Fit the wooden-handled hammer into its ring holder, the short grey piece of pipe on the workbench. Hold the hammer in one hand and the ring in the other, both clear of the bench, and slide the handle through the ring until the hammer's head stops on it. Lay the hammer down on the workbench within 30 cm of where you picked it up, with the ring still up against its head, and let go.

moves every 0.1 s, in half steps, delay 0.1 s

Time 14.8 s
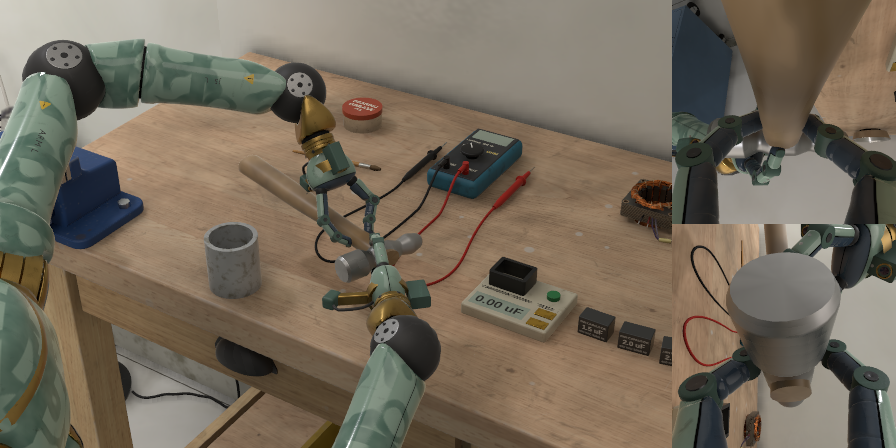C533 R507669497486503599499400502011t500490596i500512596e485682399 L502668506537574444584498554017t500514595i500486596e424625519

Ri500465473
Rt500524484i500465472
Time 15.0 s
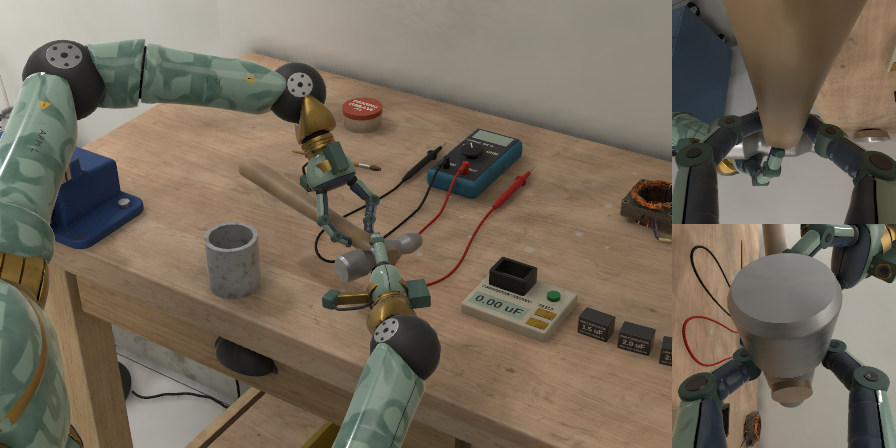C533 R507669497486503599499400503011t500490595i500512596e485682399 L502668506537574444584498554017t500514595i500486596e424625519

Rt500525483i500464471
Ri500464470
Rt500526482i500463469 Lt500484493i500526486
Rt500526481i500463467 Lt500499500i500501500
Rt500527480 L496496498t500502500i500498500
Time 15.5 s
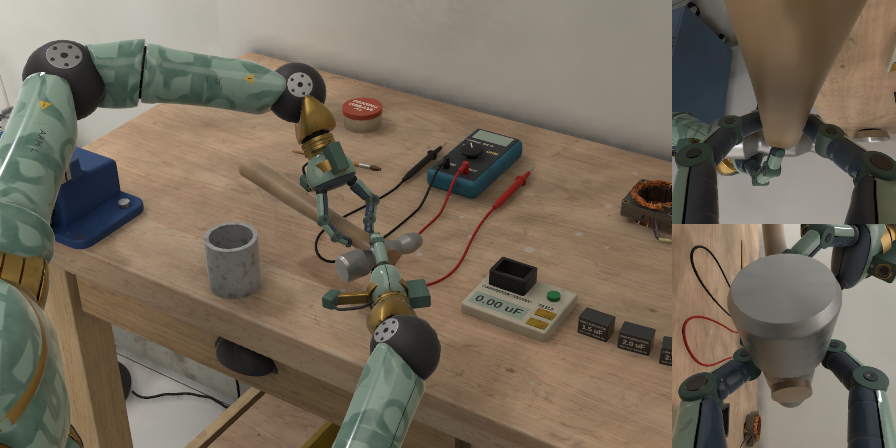C533 R507669497486503599499400503011t500490595i500512596e485682399 L502668506537574444584498554019t500515595i500485597e424625519

Ri500463466 Lt500504500i500497500
Rt500528478i500462463 L496496498t500510500i500490499
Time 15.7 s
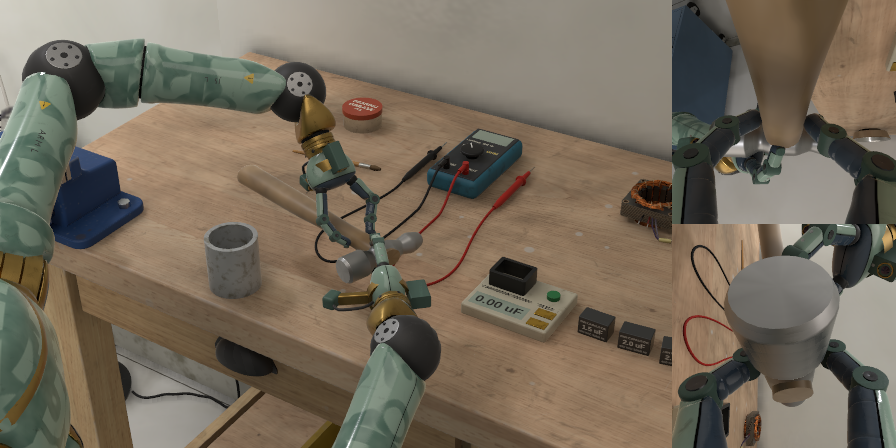C533 R507669497486503599498400503011t500490595i500512596e485682399 L502668506537574444584498554022t500516596i500483597e424625519

Lt500523501i500478500
L494494500t500528501i500469500
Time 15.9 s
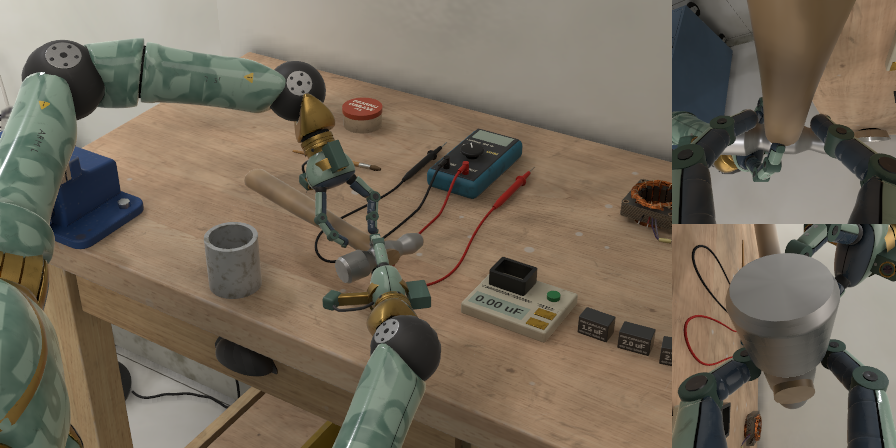C533 R507669497486503599498400503011t500490595i500512596e485682399 L502668506537574444584498554041t500527596i500475597e424625519

L491484502t500523500
L488468508500498500500
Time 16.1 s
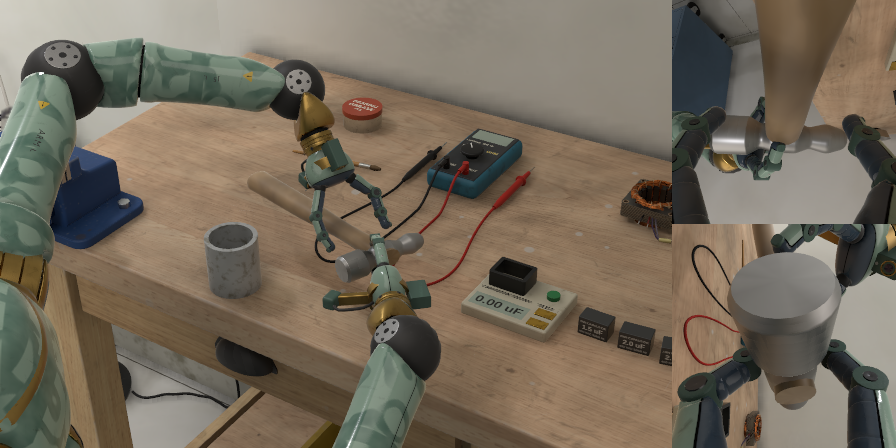C533 R507669497486503599498400503011t500490595i500512596e485682399 L502667507537574444584498554079t500545597i500455598e423625519

L485452516500496500500i500496499
R496496495 L474448525500486500500e471504503
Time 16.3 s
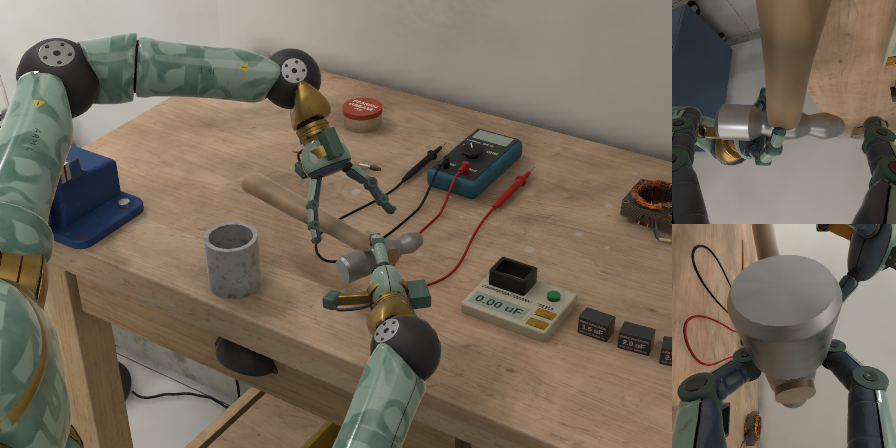C533 R507669497486503599498400503011t500490595i500512596e485682399 L500662509538574444584498555083t500549596i500451597e422624518

R498496494 L461452531499472498500e447518508
R501496492 L451466531497462497500e432532510
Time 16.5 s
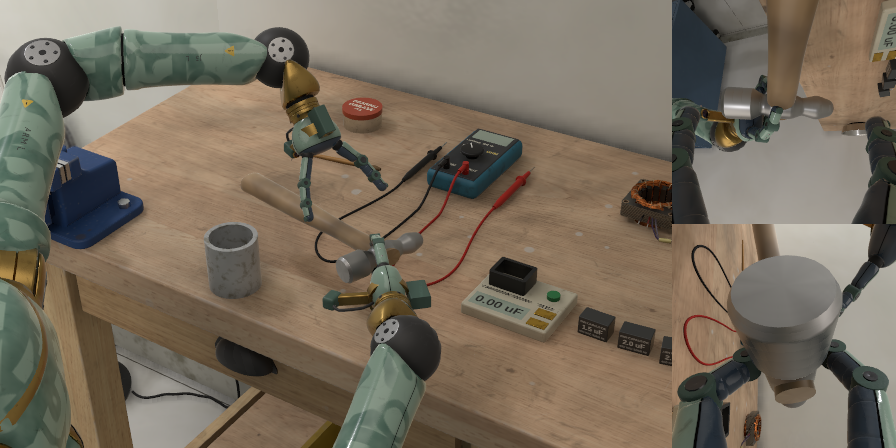C533 R507669497486503599498400503011t500490595i500512596e485682399 L497657513544574448578498563083t500550596i500451597e416626519

R505496490 L451486523499464498500e434534506
R508496488501500502500 L455502515500468497500e442514497
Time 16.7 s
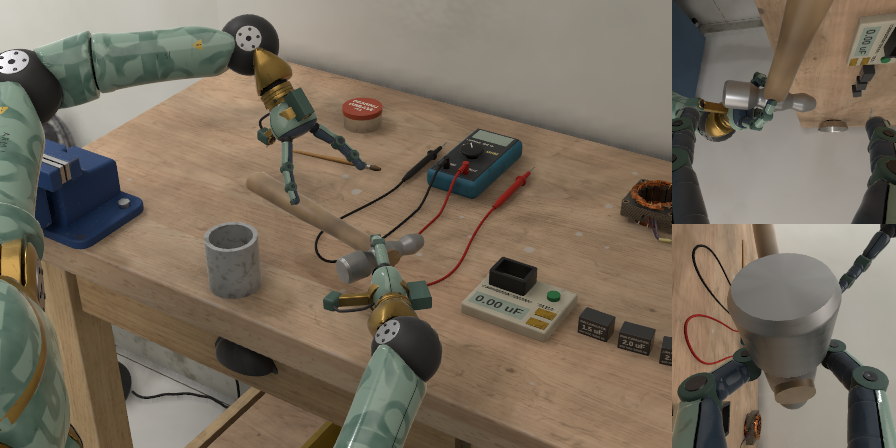C533 R507669496486503599498400503011t500490595i500512596e485682399 L492655516551573454568498573083t500550596i500451597e408630520

R508494488 L455506515500468497500e442484484
R510494484503498500500 L443512520499464498500e434472475
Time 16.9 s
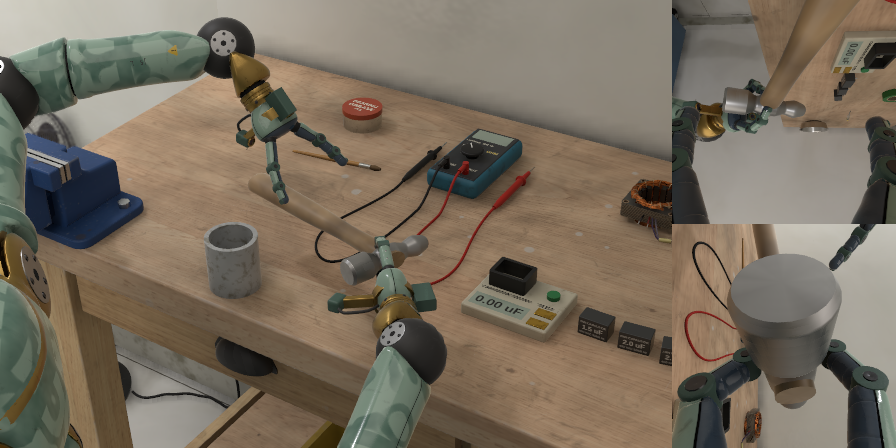C533 R509669495486503599499400503011t500490595i500512596e485682398 L488656518557572460559498580083t500550596i500451597e402628518

R517494480 L426526524497458497500e421468462
R522496476 L411538528497450497500e413468450
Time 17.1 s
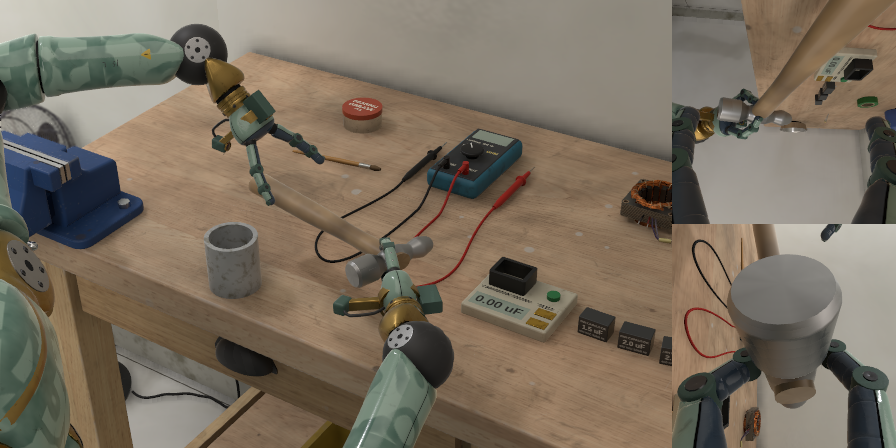C533 R511669494485502599498400502011t500490595i500512596e486682398 L481659521563571469547498588083t500550596i500451597e393625514

R523494475503500503500 L401548529497446497500
R525494474503498503500 L397552527497444497500
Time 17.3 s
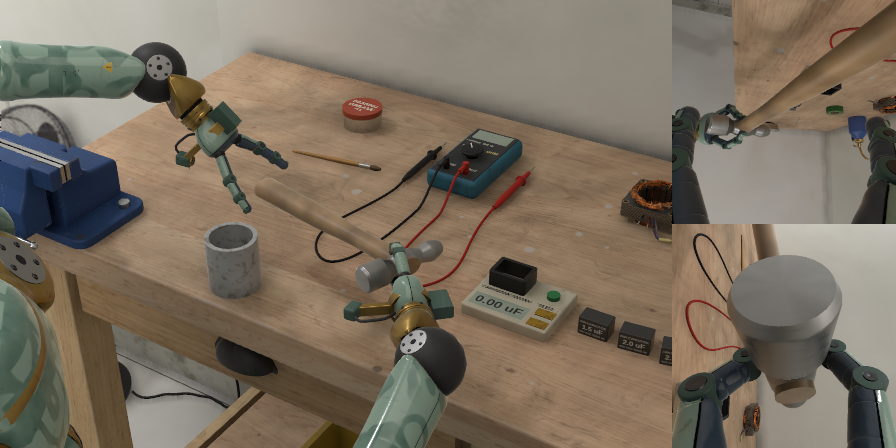C533 R513669491485502599499400501011t500490595i500512596e486682397 L471664524569570481528498596083t500550596i500451597e383622508

R525494474 L400554525497444497500
R522492476503500500500 L410548521497446497500
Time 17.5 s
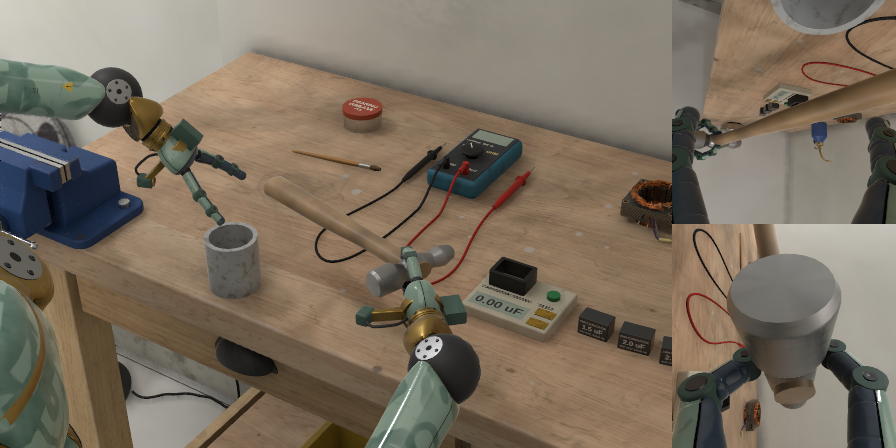C533 R515668489484501599499400501011t500490595i500512596e486682396 L463668527572569492512499599083t500550596i500451597e379620505

R516494481 L432536513499458498500
R510496487503500500500 L456522506500472500500
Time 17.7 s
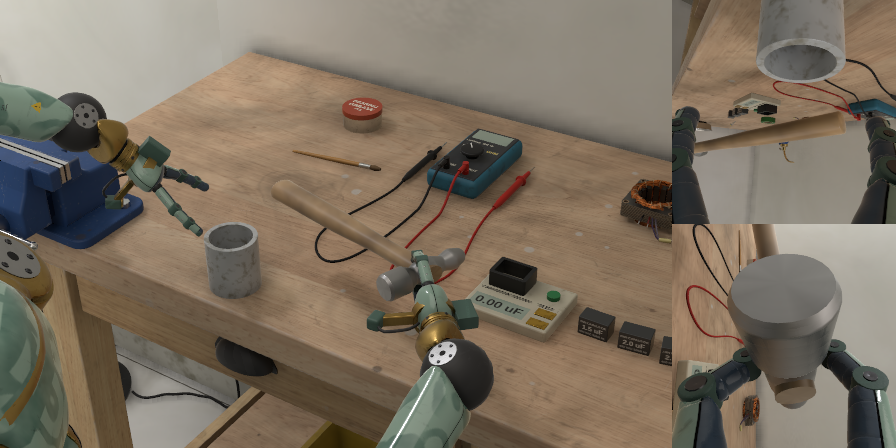C533 R518668487484501599499400500011t500491595i500512596e487681395 L454673530573568505493500600083t500550596i500451597e373619498

R505496493 L479510503
Rt500527480i500462462 L493502501
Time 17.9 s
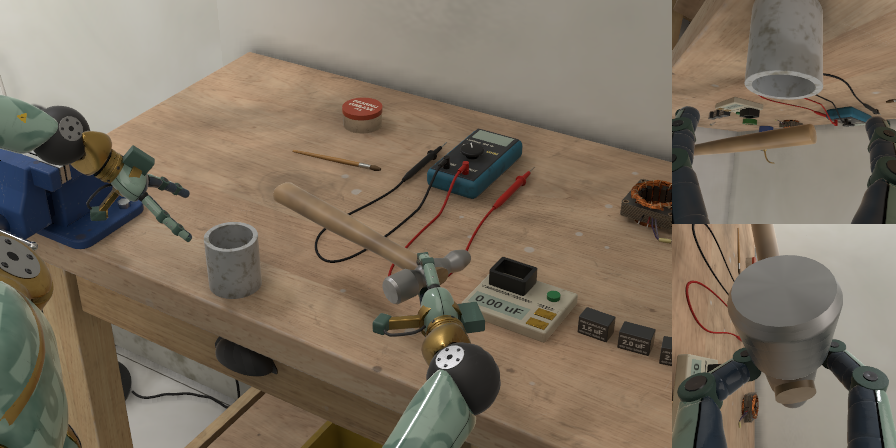C533 R519668486484500599499400500011t500491595i500512596e487681395 L450675530572568511485500599083t500550596i500451597e371617495

R497496497501500502500 L497498500500500500500
hold
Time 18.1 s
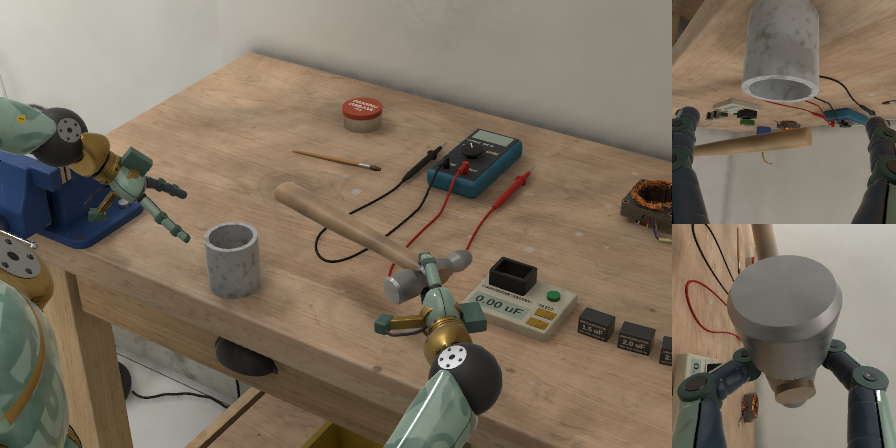C533 R519668486484500599499400500011t500490595i500512596e487681395 L450675531572568511485500599083t500550596i500451597e371617495

L500500497t500498501i500502501
L507512496t500493502i500511503
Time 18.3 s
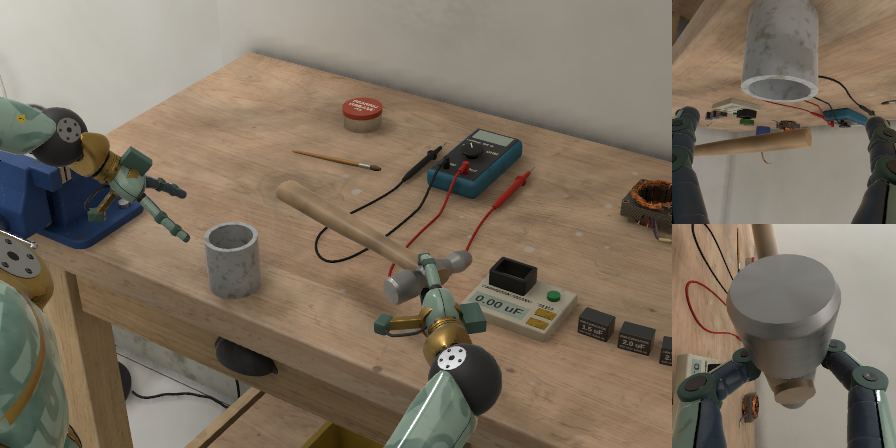C533 R519668486484500599500400500011t500490595i500512596e487681395 L450676531572568511485500599083t500549597i500451597e371617495

L513528497t500499500i500502500
L520542499t500493502i500511503
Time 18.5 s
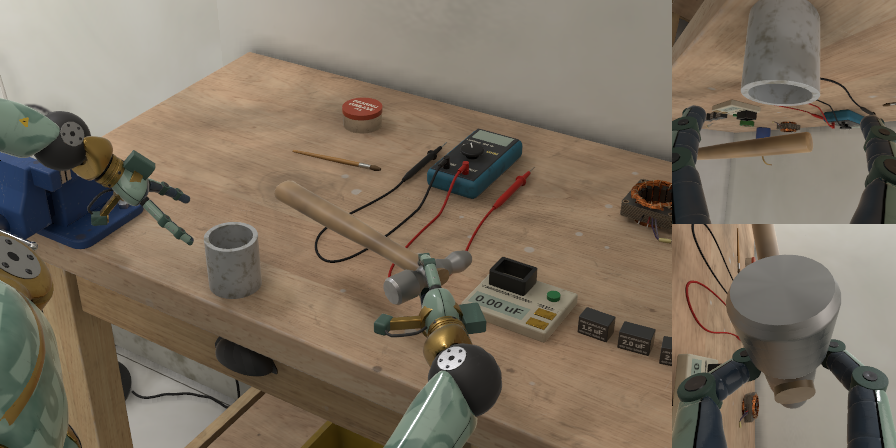C533 R519668486484500599500400500011t500490595i500512596e487681395 L452678530572568511485500599078t500545598i500457599e373618497

L524548501t500503499i500495498
L527546501
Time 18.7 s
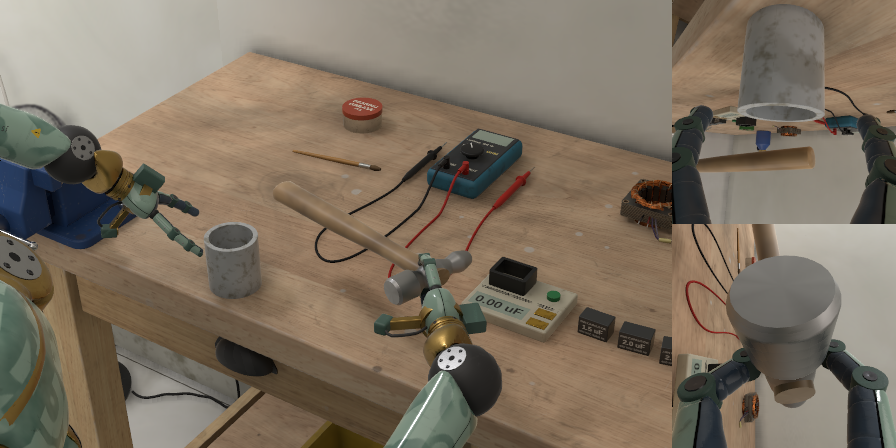C533 R519668486484500599500400500011t500490595i500512596e487681395 L454684531572568511485500599074t500544598i500459599e376619502

L527542501
L528536502
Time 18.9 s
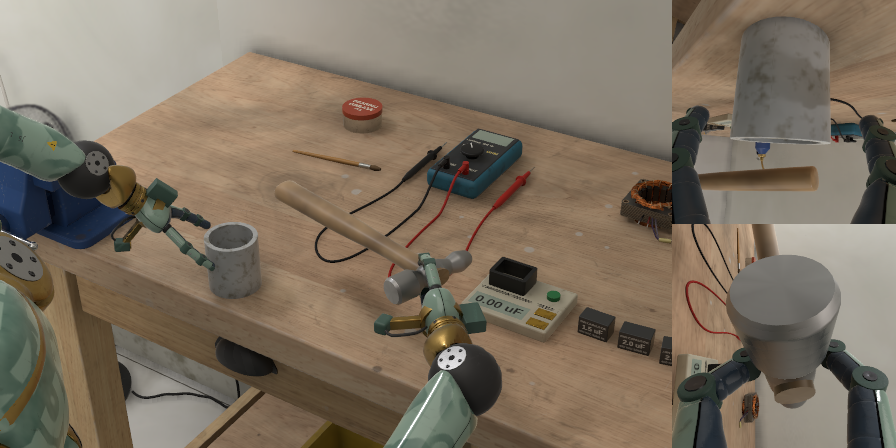C533 R519668486484500599500400500011t500490595i500512596e487681395 L458689531572568511485500599083t500548597i500453597e380621506

L525530502
L521524500
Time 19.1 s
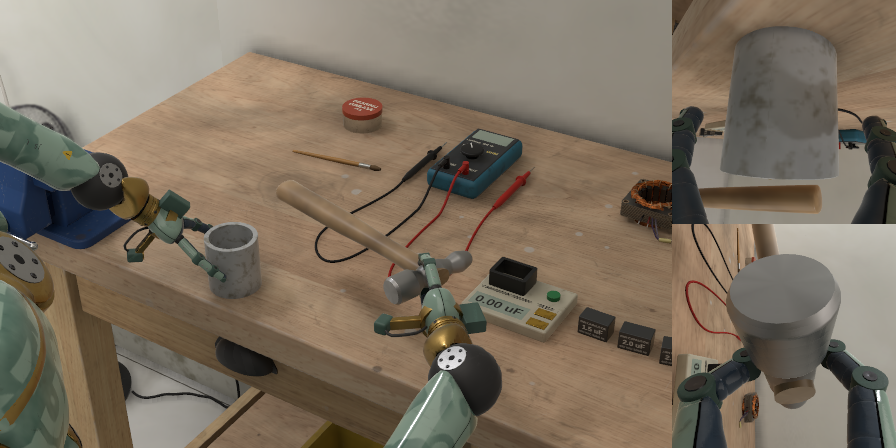C533 R519668486484500599500400500011t500490595i500512596e487681395 L461692532572568511485500599083t500548597i500452597e383623509

L514516501
hold
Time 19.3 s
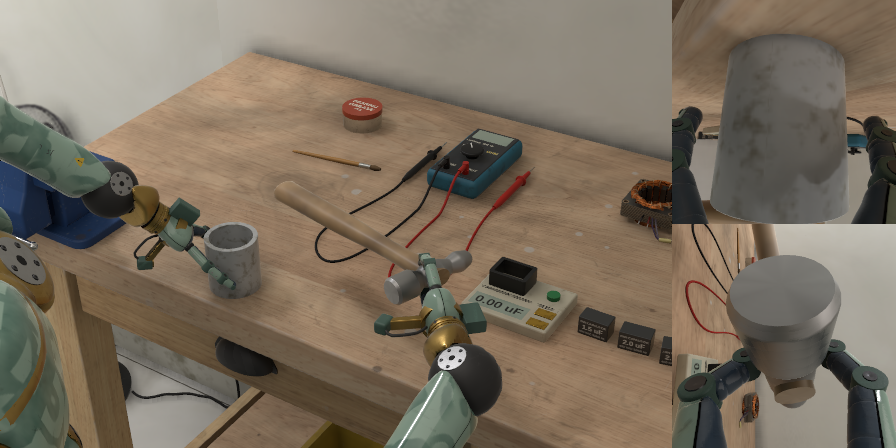C533 R519668486484500599500400500011t500490595i500512596e487681395 L462694532572568511485500599083t500548597i500452597e385623510

hold
hold
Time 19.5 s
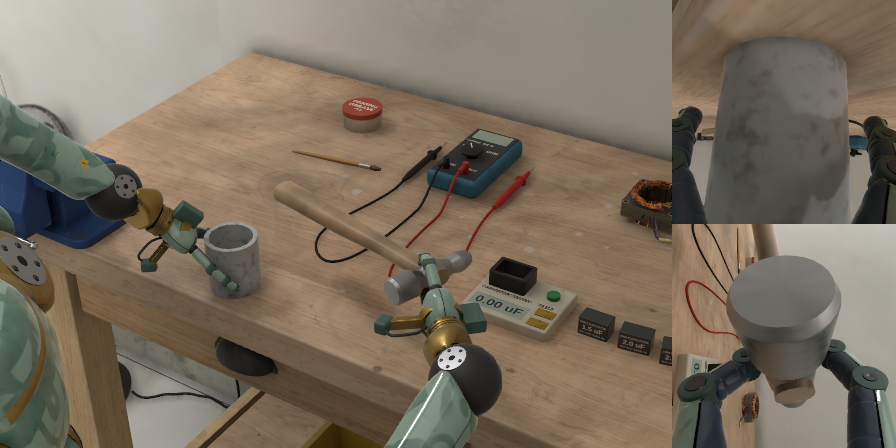C533 R519668486484500599500400500011t500490595i500512596e487681395 L463695532572568511485500599083t500548597i500452597e386624511

Lt500495500i500505500
hold
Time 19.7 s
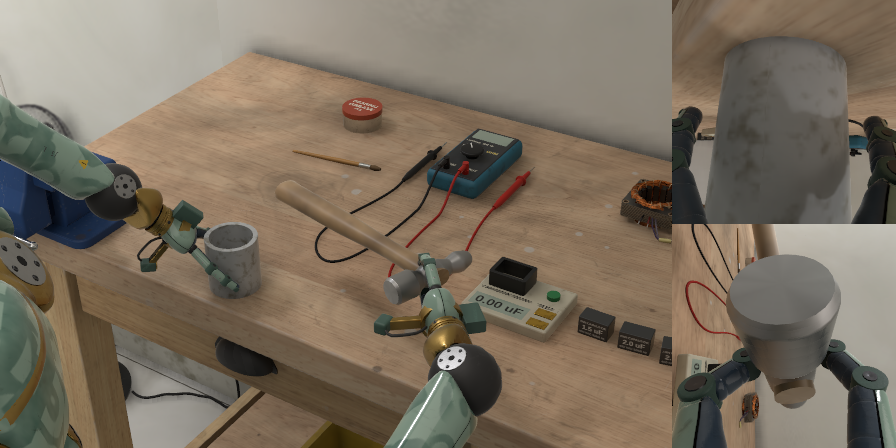C533 R519668486484500599500400500011t500490595i500512596e487681395 L463695532572568511485500599080t500546597i500455597e386624511

Li500504500
Lt500497500i500504500
Lt500497500i500504500
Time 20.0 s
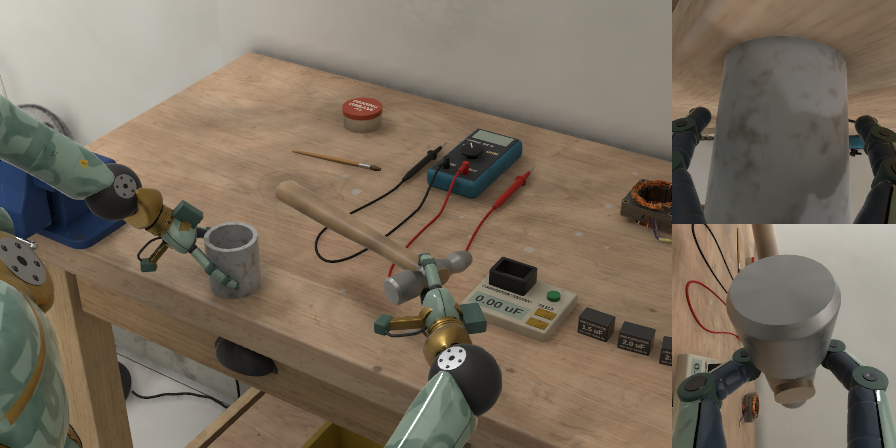C533 R519668486484500599500400500011t500490595i500512596e487681395 L463695532572568511485500599076t500544597i500457597e386624511

Lt500497500i500504500
Lt500497500i500504500
Li500504500
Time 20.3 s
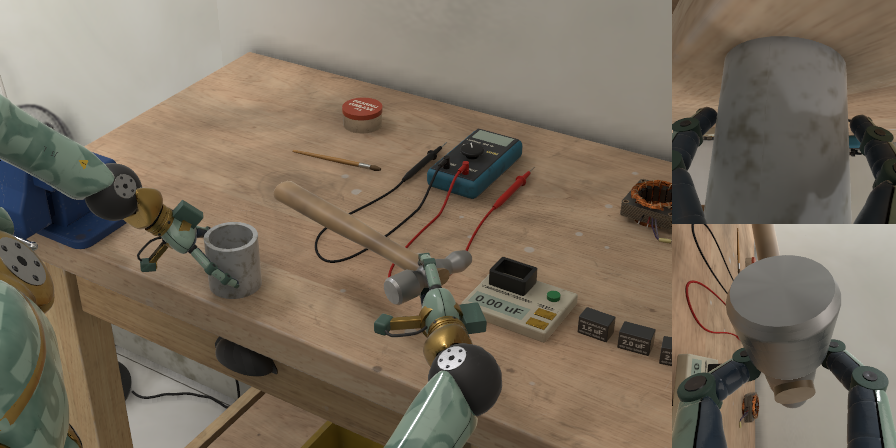C533 R519668486484500599500400500011t500490595i500512596e487681395 L463695532572568511485500599068t500540597i500461597e386624511

Lt500497500i500504500
Lt500503500i500505500
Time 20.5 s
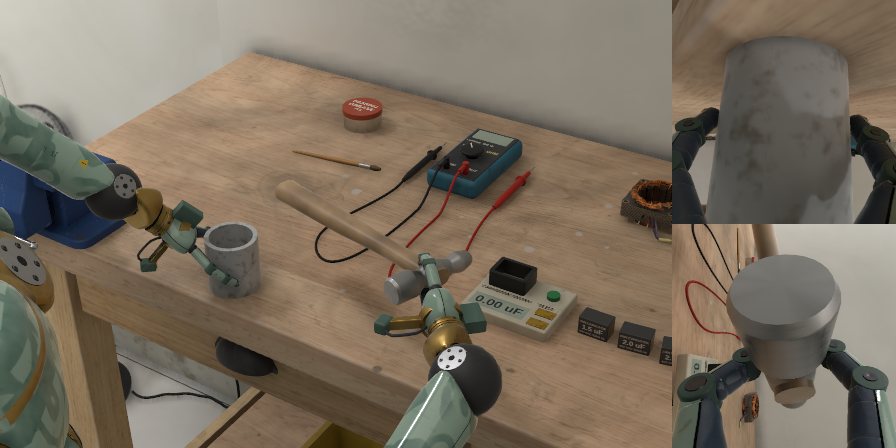C533 R519668486484500599500400500011t500490595i500512596e487681395 L463695532572568511485500599064t500538597i500463597e386624511

Li500501500
Lt500485500i500523498
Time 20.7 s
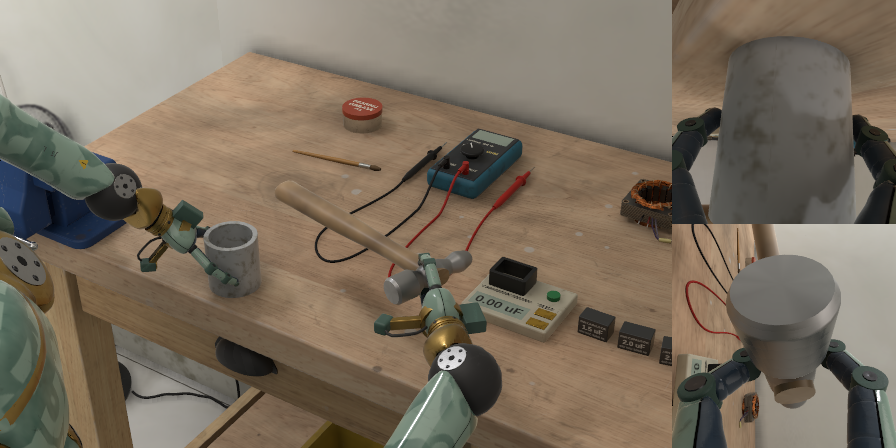C533 R519668486484500599500400500011t500490595i500512596e487681395 L463695532572568511485500599065t500541597i500465597e386624511

Lt500467495i500542487
Lt500459488i500550474
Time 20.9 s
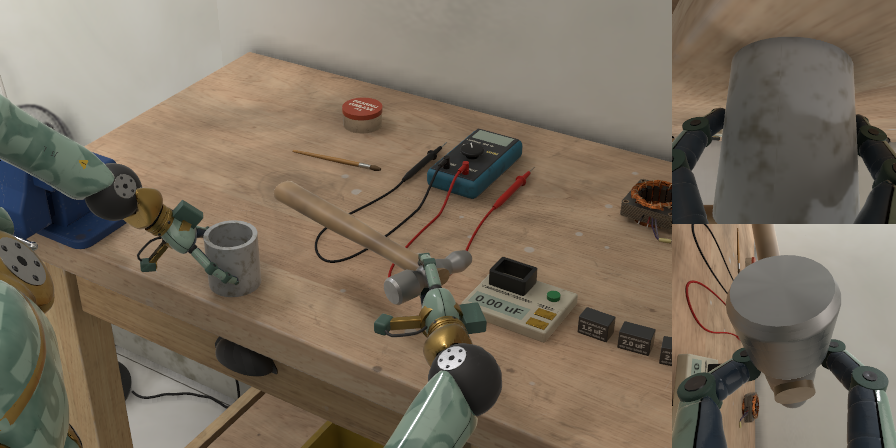C533 R519668486484500599500400500011t500490595i500512596e487681395 L463695532572568511485500599060t500538597i500467597e386624511

L499496496t500461489i500550474
R500496494 L500486497497498500500t500461487i500551472
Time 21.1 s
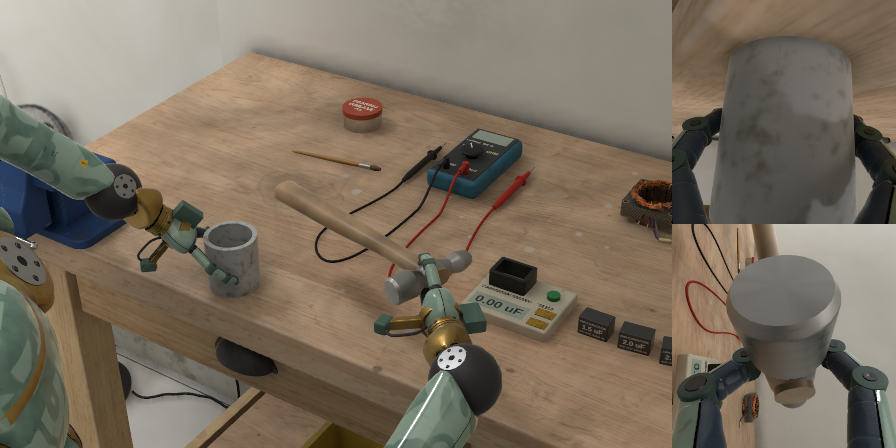C533 R519668486484500599500400500011t500490595i500512596e487681395 L463695532572568511485500599058t500536597i500467597e386624511

R502494493i500462461 L499472498493494501500
R505492490 L496458501483490501500t500461488
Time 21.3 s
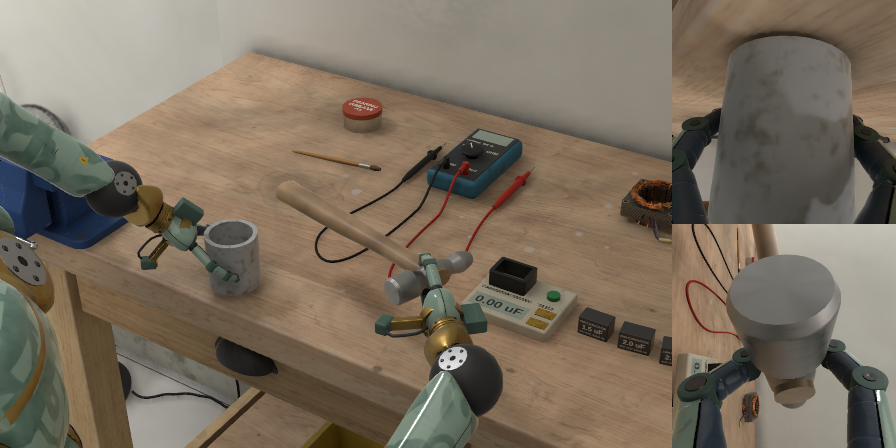C533 R520668486484500599500400500011t500490595i500512596e487681395 L463692532572569511483503598058t500536597i500467597e386622510

R507492486 L497450503473484502500
R507494486500498500500 L498454504460478502500
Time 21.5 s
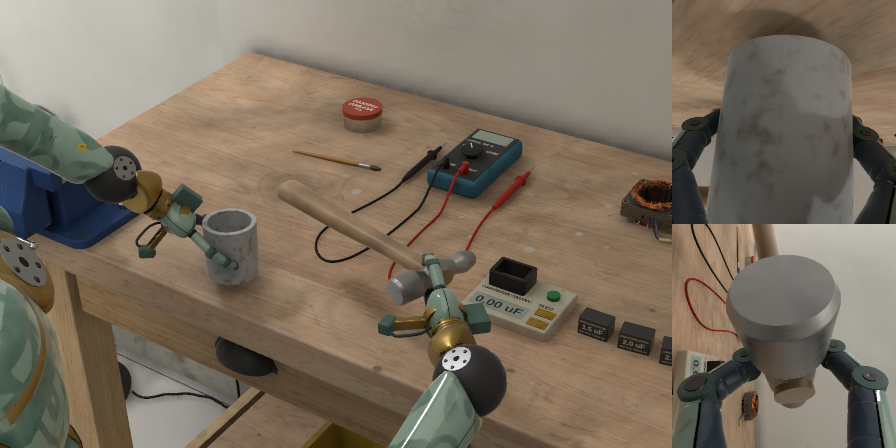C533 R520667485484500599500400500011t500490595i500512596e488681394 L463687532571570508477512597057t500535596i500467597e385619508

R508494488 L500460506453472503500
R508494491 L499468508449468504500
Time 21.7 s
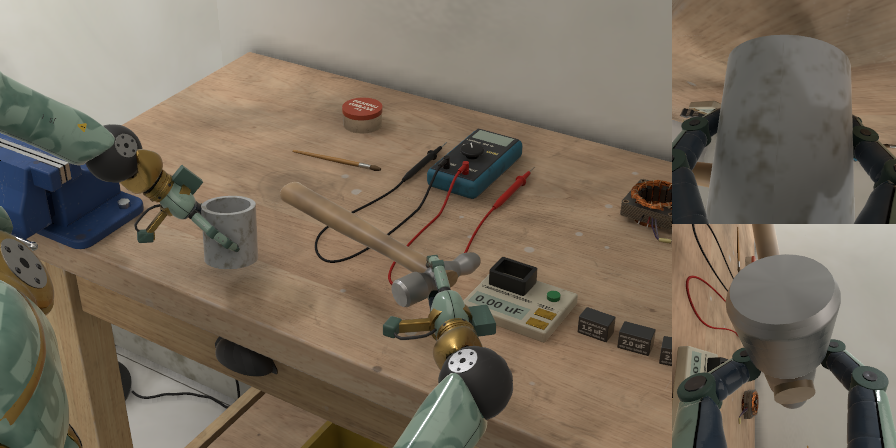C533 R521667484483500599500400500011t500490595i500512596e488681394 L463684533569572503471524592057t500535596i500467597e386618507

R507492489 L499472508444468505500
R507492489 L501476510443468504500e516502510
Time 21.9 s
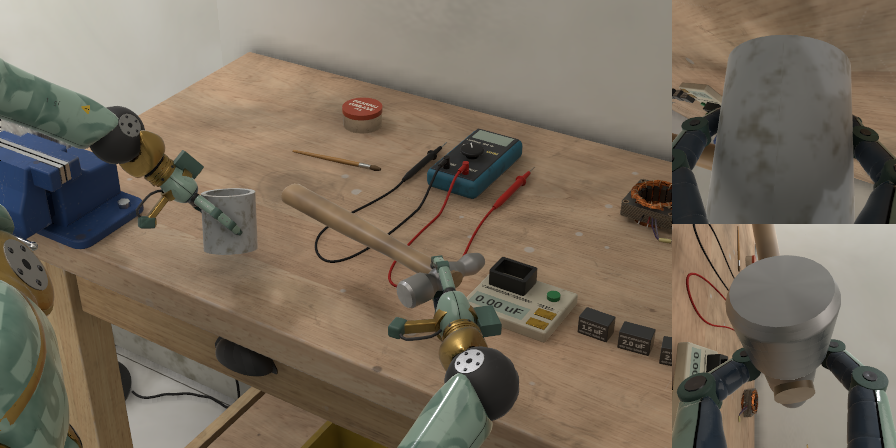C533 R522667483483500599500400500011t500490595i500512596e488680394 L463681534568574498459540582057t500535596i500467597e387616507

R508492488 L501482510443468504500e516506513
R508492488500498500500 L502486512444466505500e521508516
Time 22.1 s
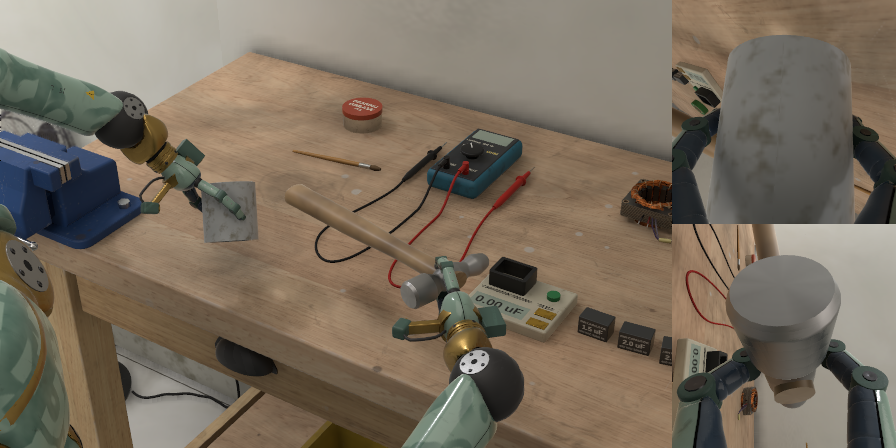C533 R524666482483500599500400500011t500490595i500512596e489679394 L463679536567573488447559561057t500535596i500467597e389616508

R508492488 L504488515444466505500e524508516
R508494488 L507490515446468504500
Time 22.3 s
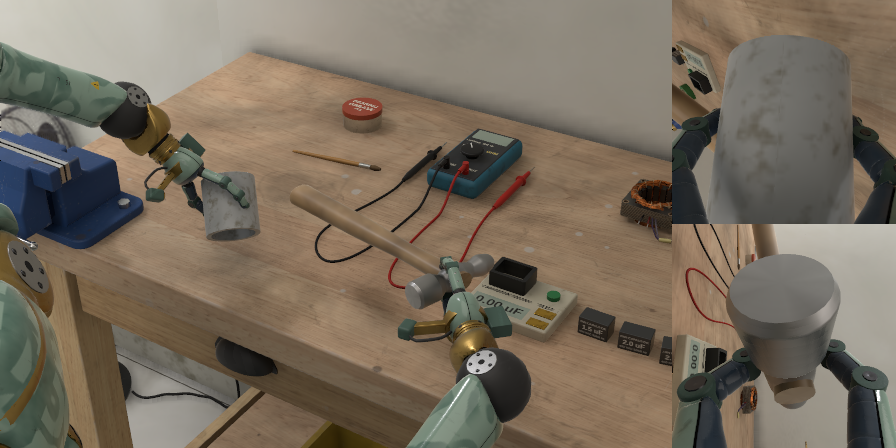C533 R525666481482501598499400501011t500490595i500512596e489678394 L464678537567572481439568541057t500535596i500467597e391616509

R508492488500500500500 L509494513446468504500
R510492487 L514496514444468505500t500462488i500550473
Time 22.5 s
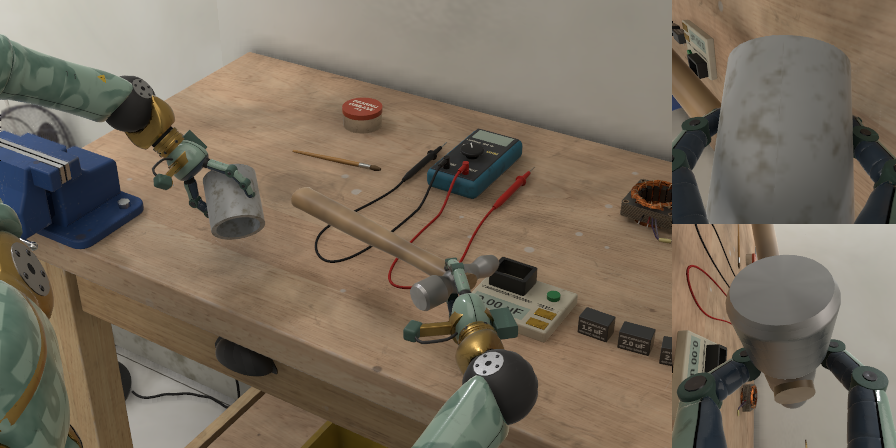C533 R526666480482501598499400501011t500490595i500512596e490678393 L465677538568569476435572524057t500535596i500467597e393617510

R511492485498498501500 L519498516444466505500
R511492485 L527500514444466505500
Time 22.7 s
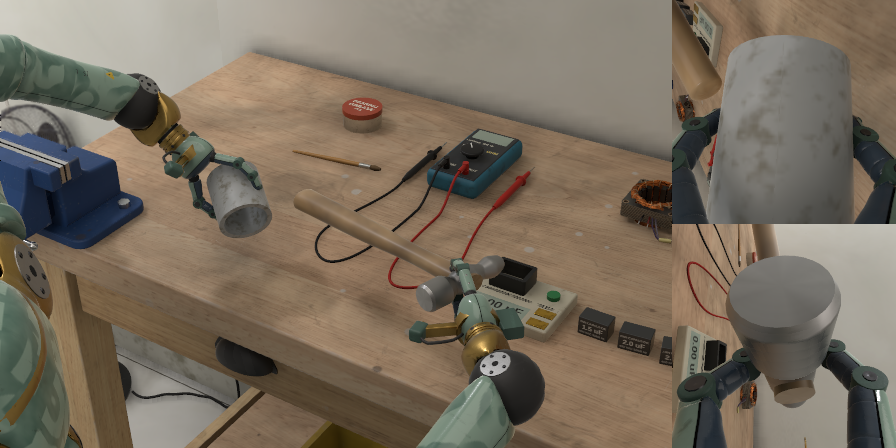C533 R527665479482502598499400502011t500490595i500512596e490677393 L467677540570565471432573501057t500535596i500467597e396618512

R513490484 L535500510446468504500
R514490483 L545496506447470503500
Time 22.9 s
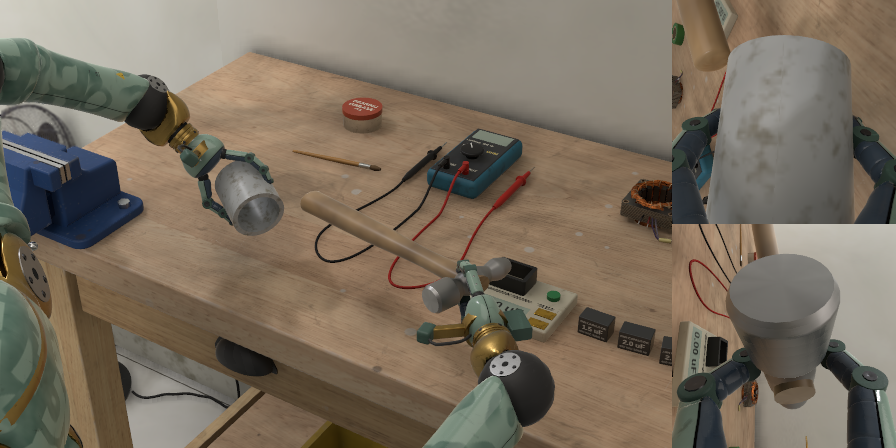C533 R529665477481502598500400502011t500490595i500512596e491676393 L471677542573559465432568472057t500535596i500467597e400622516

R513490484500498500500 L551494504451472505500
R510492487 L543494501463478503500
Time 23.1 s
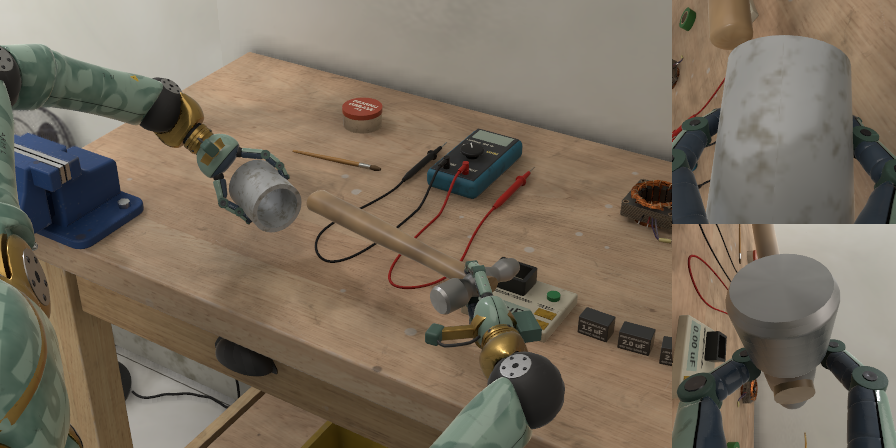C533 R531664476481502598500400502011t500490595i500512596e491675393 L476677543575555463434562457057t500535596i500467597e402624517

R505494490 L530494498477484501500
R499494493 L515494496490492501500
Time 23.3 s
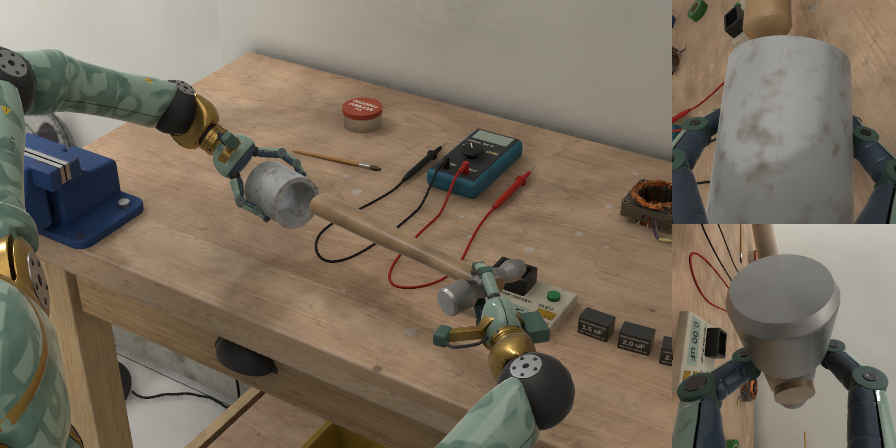C533 R532664475480503598499400503011t500490595i500512596e492674393 L480676543577551462437555445057t500535596i500467597e405627518

hold
L497496497
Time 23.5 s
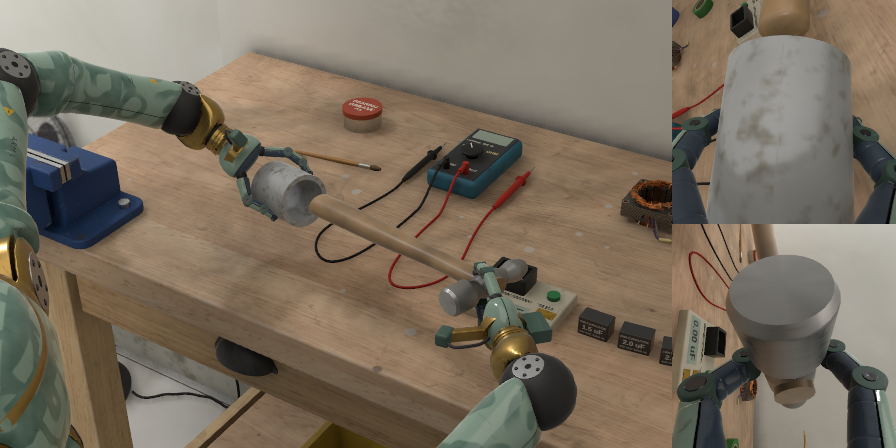C533 R532664475480503598499400503011t500490595i500512596e492673393 L482676543578550463438553442057t500535596i500467597e406627519

hold
L499496496
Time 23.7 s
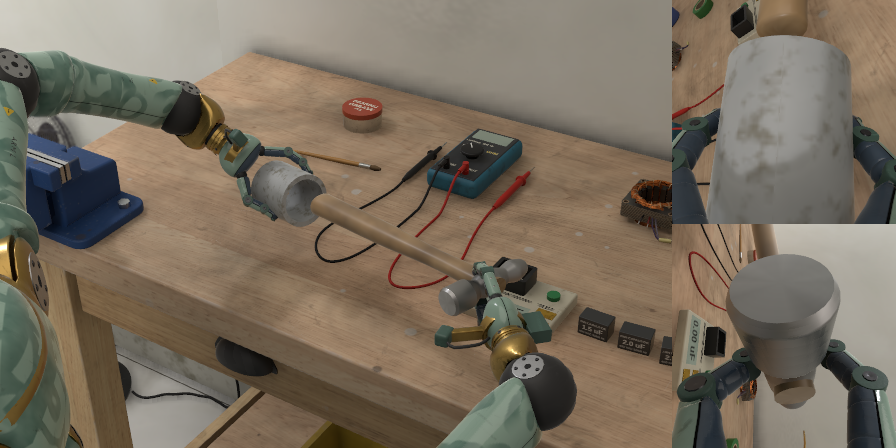C533 R532664475480503598499400503011t500490595i500512596e492673393 L482676543578550463438553442057t500535596i500467597e406627519

R496498498 L505494493500500500500
R494498502 L511490488498500501500
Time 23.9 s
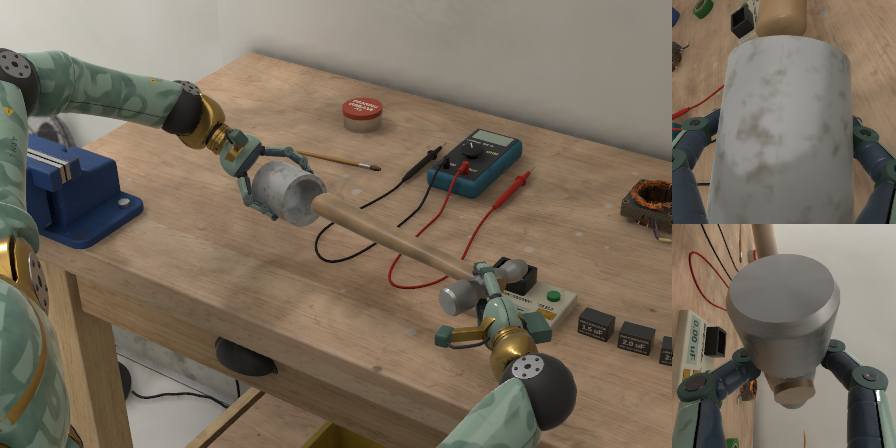C533 R532664475480503598499400503011t500490595i500512596e492673393 L482676543578550463438553442057t500535596i500467597e406627519

R488498508 L517488477
R483498511t500527481i500462460 L526486465500502503500
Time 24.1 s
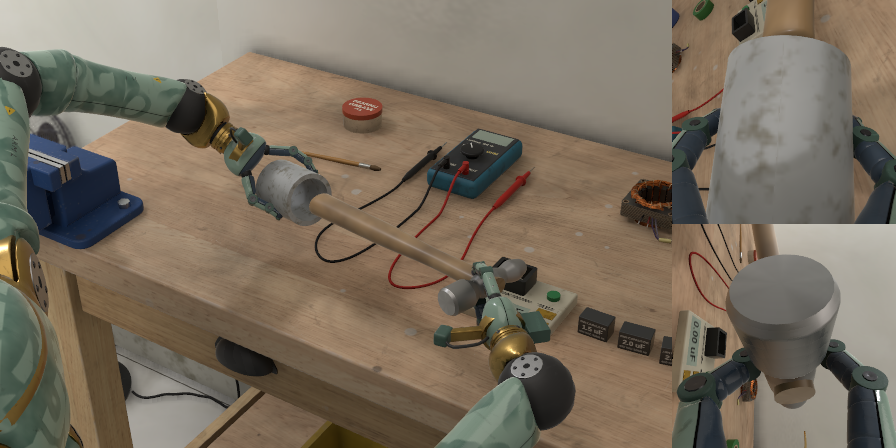C533 R531664476480503598499400503011t500490595i500512596e492674393 L484675541578551462438552442057t500535596i500467597e407626519

R480500517 L532486454
R478500521 L540488445497500503500
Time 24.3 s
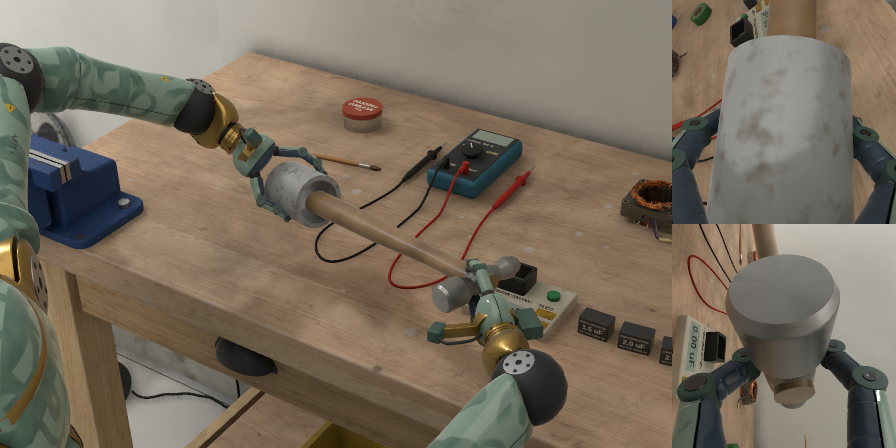C533 R530664478480503598500400503011t500490595i500512596e491674394 L487674538577551462437551442057t500535596i500467597e407626519

R475502526 L543486437497500503500
R472502529 L547484431498500504500
